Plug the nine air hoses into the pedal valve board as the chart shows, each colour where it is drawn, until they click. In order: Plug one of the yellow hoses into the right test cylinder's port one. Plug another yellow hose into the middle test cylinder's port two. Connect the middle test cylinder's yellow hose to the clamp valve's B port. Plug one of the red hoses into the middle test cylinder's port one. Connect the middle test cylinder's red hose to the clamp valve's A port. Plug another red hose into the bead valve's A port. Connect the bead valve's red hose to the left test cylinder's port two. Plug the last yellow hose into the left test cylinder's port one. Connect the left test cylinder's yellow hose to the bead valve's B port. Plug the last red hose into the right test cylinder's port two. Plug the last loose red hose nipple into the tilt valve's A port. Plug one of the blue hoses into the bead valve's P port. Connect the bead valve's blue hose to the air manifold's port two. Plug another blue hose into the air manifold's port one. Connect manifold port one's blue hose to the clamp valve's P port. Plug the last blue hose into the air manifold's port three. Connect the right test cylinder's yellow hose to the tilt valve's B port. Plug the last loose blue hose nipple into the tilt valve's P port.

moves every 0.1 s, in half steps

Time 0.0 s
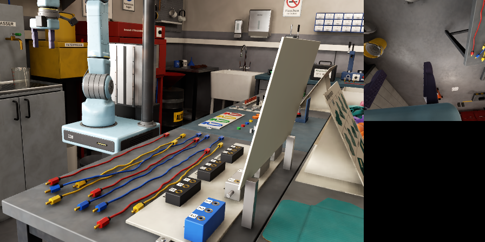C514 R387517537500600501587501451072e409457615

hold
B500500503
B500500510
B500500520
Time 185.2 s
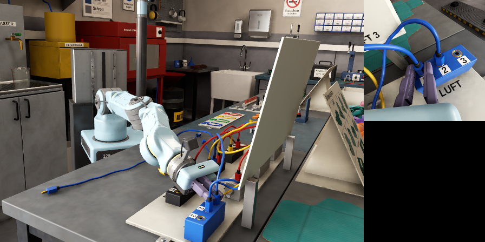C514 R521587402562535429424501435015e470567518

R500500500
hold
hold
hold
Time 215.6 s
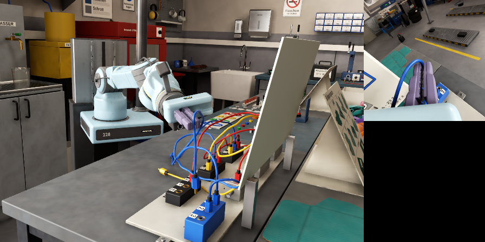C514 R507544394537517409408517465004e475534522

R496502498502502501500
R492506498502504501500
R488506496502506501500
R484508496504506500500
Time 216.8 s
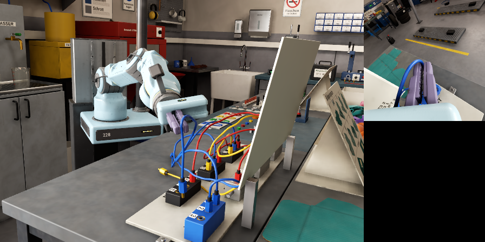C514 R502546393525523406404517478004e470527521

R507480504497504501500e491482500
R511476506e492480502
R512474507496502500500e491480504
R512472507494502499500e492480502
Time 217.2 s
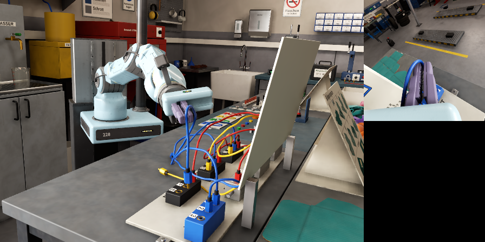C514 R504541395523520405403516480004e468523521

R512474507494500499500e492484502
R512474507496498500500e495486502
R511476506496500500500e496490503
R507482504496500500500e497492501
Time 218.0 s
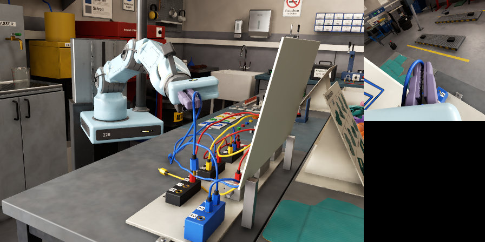C514 R507534396524515404404515478004e467519521

hold
R500502500
R501508498
R499514497
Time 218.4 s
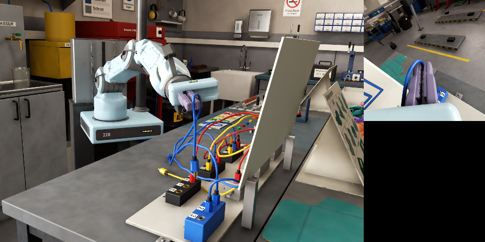C514 R507536396524515404404515478004e467519521

R499520497499502502500
R499524497
R502530496499500502500
R499530497499500502500e484512487
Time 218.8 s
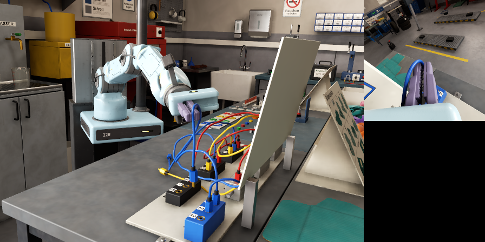C514 R507541395523515404403514479004e466522520

R499530497497500501500e480514487
R500528496496500500500e482520488
R502524496496500500500e484520487
R504518497494500499500e484520487
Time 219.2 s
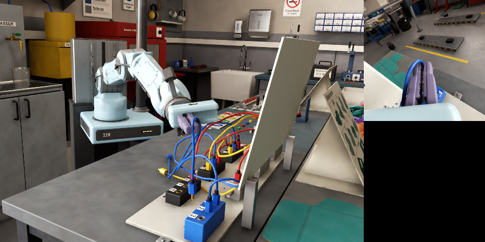C514 R508547395523512403403513479004e462525517

R501512498492500498500e482518488
R501508498490498497500e483516486
R501502498488498496500e481516490
R501494498488498493500
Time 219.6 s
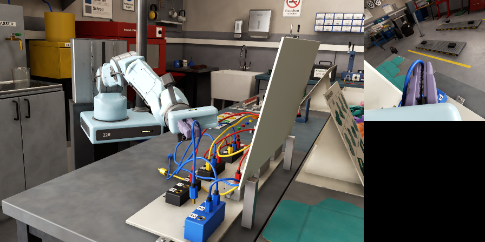C514 R508548394524504403404514477004e458529515

R499490497488500493500e481518490
R498488499488500493500e479518489
R496484500486500492500e480514491
R496480500488498493500e483510493
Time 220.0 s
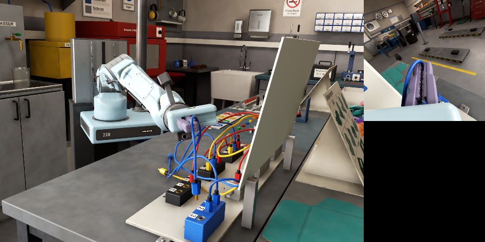C514 R508545394524494403405517475004e454532513

R496482500489498494500e488508493
R496484500491500495500e489508494
R496486500493500496500
R496490500495500497500
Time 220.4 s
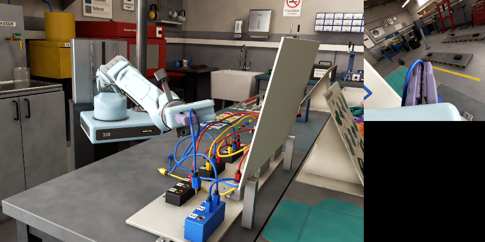C514 R507541394524487404405518473004e451533511

hold
R500500500
hold
hold
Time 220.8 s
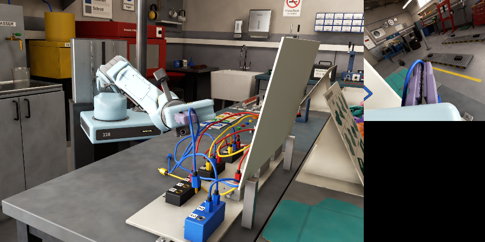C514 R507541394524486404405519473004e451533511

hold
R501502498
R501506498501500498500
R504510497503500499500
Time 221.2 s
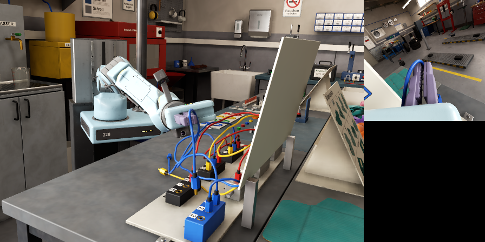C514 R507542394524487404406519473004e452534511

R505514496504500500500
R506518494505500498500
R504520493505500498500
R505520491505500498500
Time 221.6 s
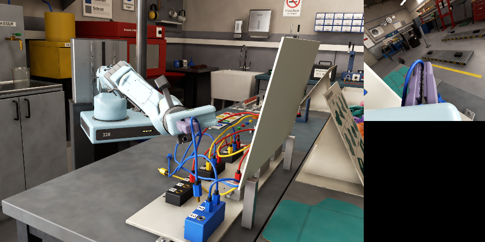C514 R508546393524490403406521474004e454538512

R505520491505500498500
R506518494505500498500
R502514496504500500500
R502510496503500499500
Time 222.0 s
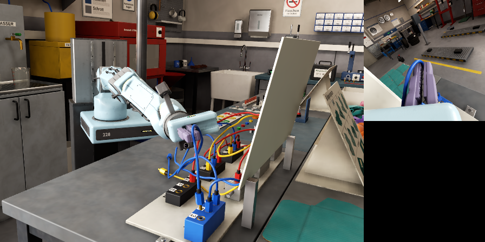C514 R508549391524494403406522475004e457542512

R502508496503500499500
hold
hold
hold
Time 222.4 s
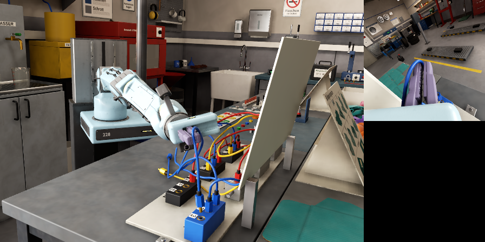C514 R509550391524495403406523475004e459544513

hold
hold
hold
hold
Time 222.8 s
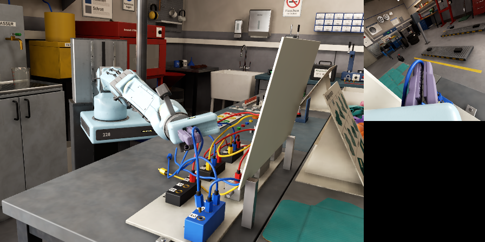C514 R509550391524495403406523475004e459544513

hold
hold
hold
R500502500
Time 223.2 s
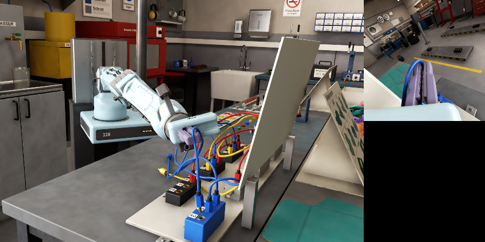C514 R509550391524495403406523475004e459544513

R500506500
R502508501
R502508501
R502508501
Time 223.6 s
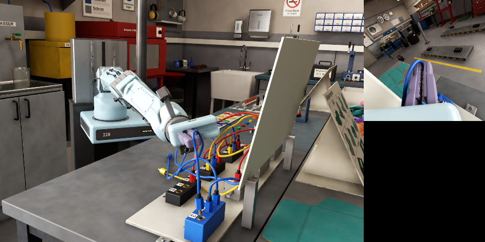C514 R509552391524495403406523475004e459545513

R501508498
R501506498
R502504501
hold
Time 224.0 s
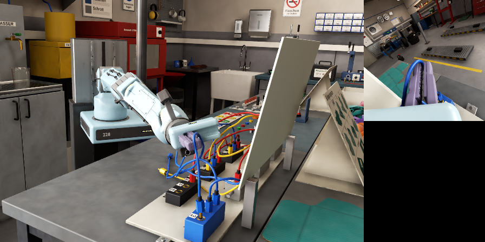C514 R509553391524495403406523475004e460547513

hold
R498500499
hold
hold
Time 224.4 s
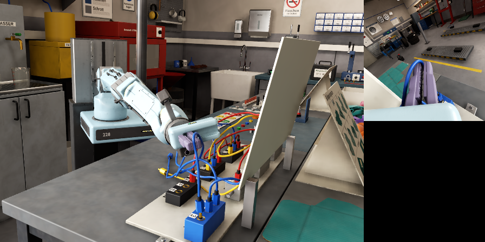C514 R509553391524495403406523475004e459546513

hold
hold
hold
hold
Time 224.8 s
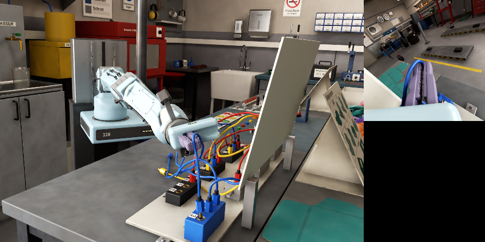C514 R509553391524495403406523475004e459546513

hold
hold
R500502500
R500504500
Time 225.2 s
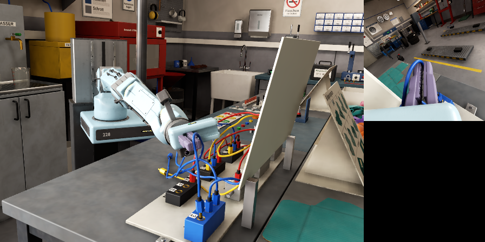C514 R509553391524495403406523475004e459547513

R500506500
R500506500
R500506500
R500506500
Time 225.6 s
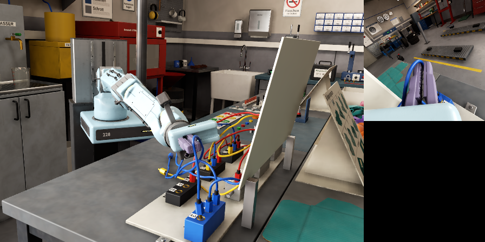C514 R509554391524495403406523475004e460547513

R500506500
R500506500
hold
R500504500
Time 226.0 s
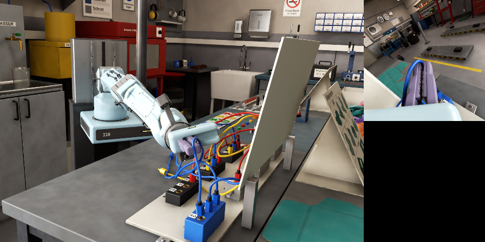C514 R509555391524494403406523475004e460548513

hold
hold
hold
hold
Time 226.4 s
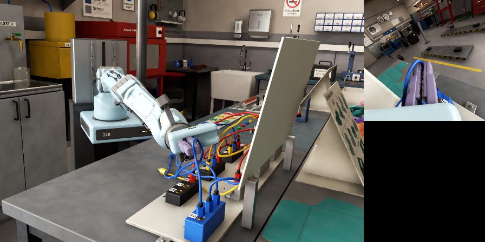C514 R509556391524495403406523475004e460548513

hold
hold
hold
hold
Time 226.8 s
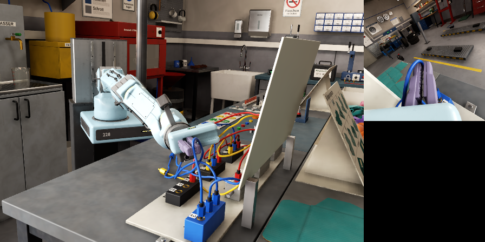C514 R509556391524494403406523475004e460548513

hold
hold
hold
hold
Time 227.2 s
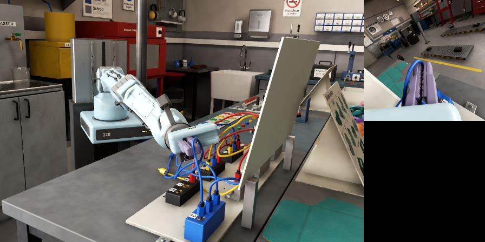C514 R509556391524495403406523475004e460548513

hold
hold
hold
hold
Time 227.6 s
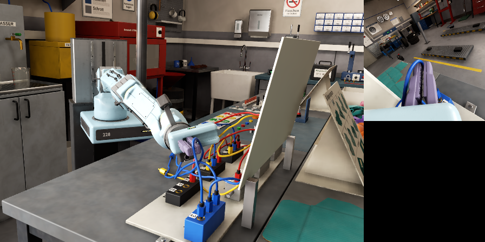C514 R509556391524494403406523475004e460548513

hold
hold
hold
hold
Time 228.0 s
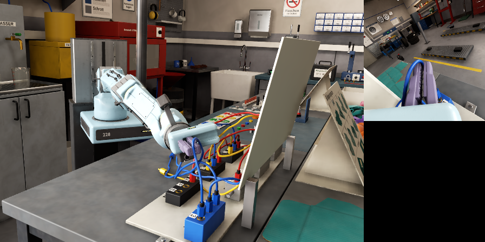C514 R509556391524494403406523475004e460548513

hold
hold
hold
hold
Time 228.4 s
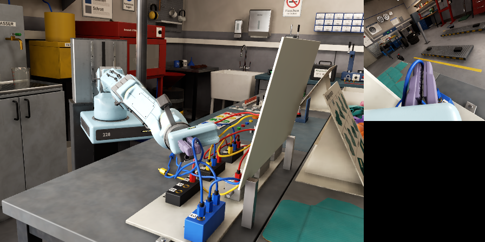C514 R509556391524495403406523475004e460548513

hold
hold
hold
hold
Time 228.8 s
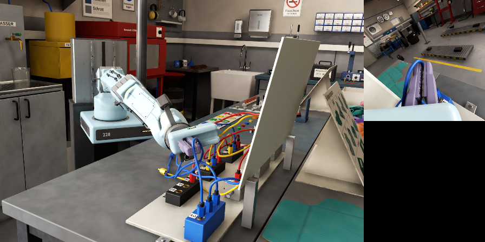C514 R509556391524495403406523475004e460548513

hold
hold
hold
hold
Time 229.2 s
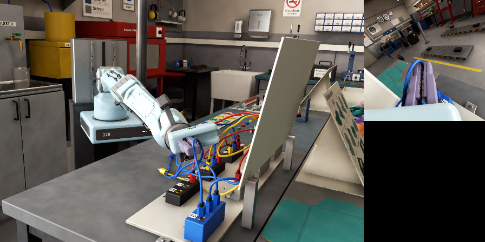C514 R509556391524495403406523475004e460548513

hold
hold
hold
hold
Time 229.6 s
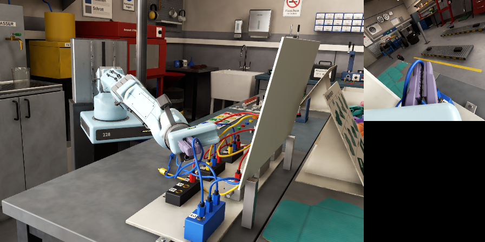C514 R509556391524495403406523475004e460548513

hold
hold
hold
hold
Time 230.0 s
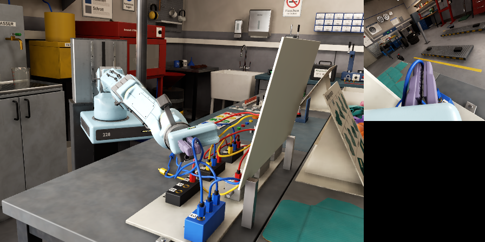C514 R509556391524495403406523475004e460548513

hold
hold
hold
hold
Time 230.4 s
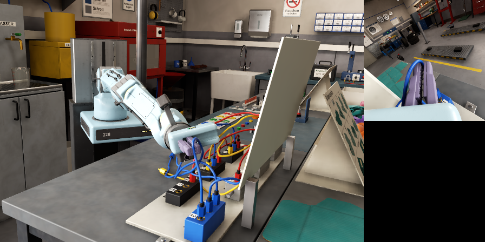C514 R509556391524494403406523475004e460548513

hold
hold
hold
hold
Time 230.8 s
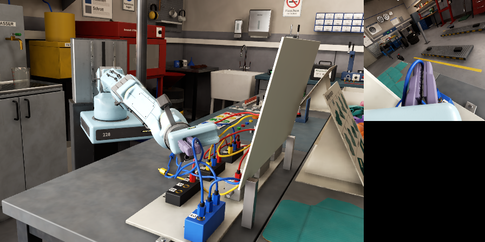C514 R509556391524495403406523475004e460548513

hold
hold
hold
R502500501499500502500
R504498505496500503500
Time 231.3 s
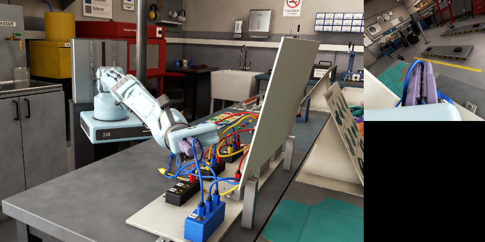C514 R509555391524494403406522475004e460548513

R506498506495500504500
R505498507494500503500
R507500508493500505500
R507500508493500505500
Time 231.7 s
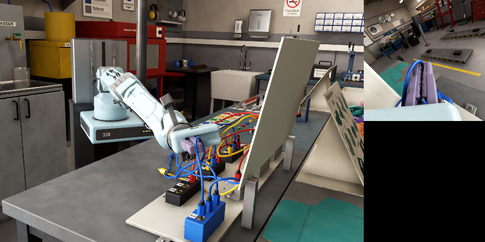C514 R510555393524491403405519474004e458546512

R507500508493500505500
R507500508493500505500
R505500507495500504500
R503500506496500503500
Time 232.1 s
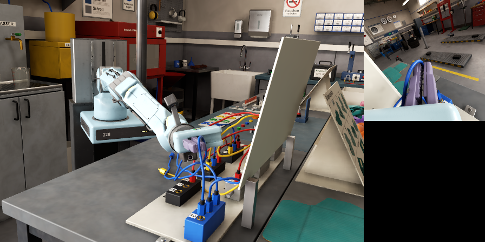C514 R512555394525487404405514473004e458546512

R501500503
hold
hold
hold
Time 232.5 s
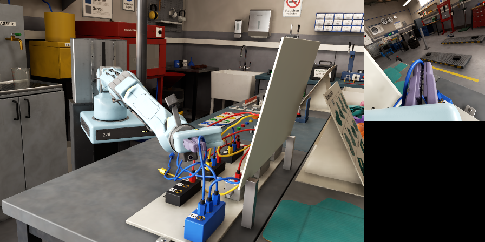C514 R512555395525486404405513473004e458545512

R499500502
R498500504498500499500
R495500504495500497500
R495502504495500497500
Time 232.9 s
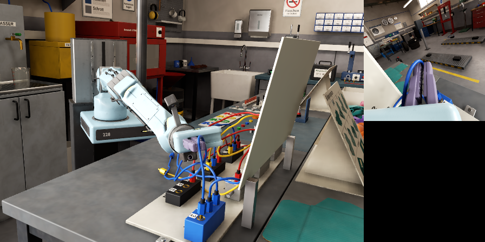C514 R511555396525484404405513473004e456545512

R497504505495500497500
R496502507495500497500
R497502505495500497500e486508497
R496500503
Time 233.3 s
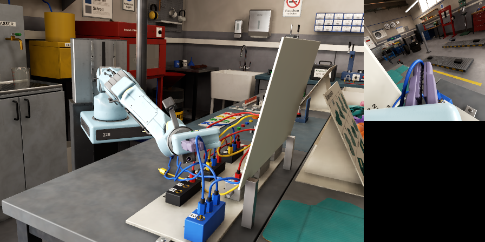C514 R511555397524480405405514472004e454545511

R497502501498500499500
R499500502
hold
hold
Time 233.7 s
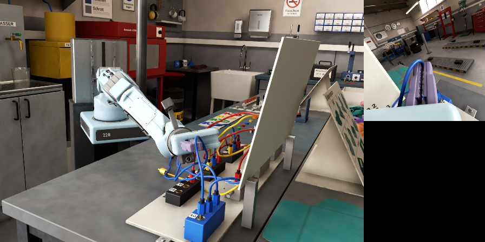C514 R510555397524479405405515472004e453546511

hold
R498480499501502503500
R494458499503506506500
R478438506512512516500
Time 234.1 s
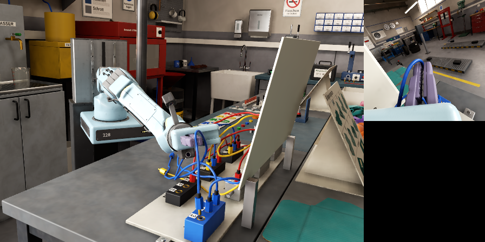C514 R510553397524480405405513473004e453542511

R460434519523518521500
R439446533532518522500
R429472543538516518500
R426492549542516511500
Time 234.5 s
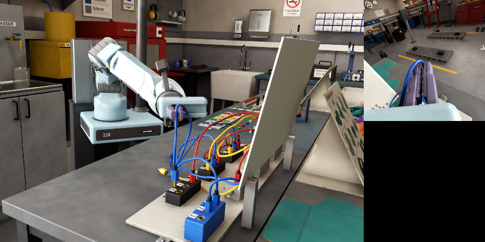C514 R498541403512503401401501488004e440516514

R430504553545516506500
R435514558548514503500
R438518560547512501500
R440520561548510499500
